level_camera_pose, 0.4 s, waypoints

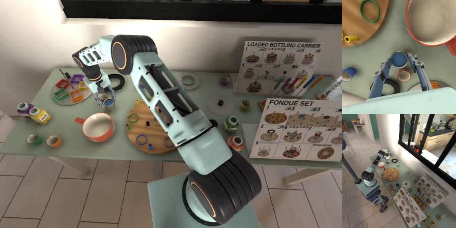R -343 680 547, 1 100 1, -72 1 -69, 57. Base. Camera 751, 0 83 56, 100 0 0
R414670387501600501428501431057 B500500500

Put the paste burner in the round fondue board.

R445659376500600500435500424047
